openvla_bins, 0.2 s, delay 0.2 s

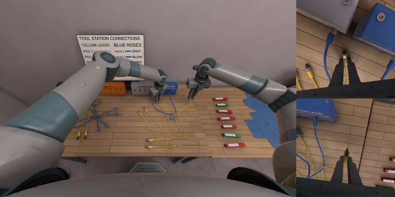R 305 -7 736, 0 61 79, 100 0 0, 12. L 76 20 852, 0 61 79, 84 -42 33, 12. Base. Head 0 52. Camera 702, 0 -61 -79

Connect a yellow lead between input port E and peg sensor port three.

118 122 118 128 128 128 1 114 104 94 128 130 131 1 128 128 128 128 128
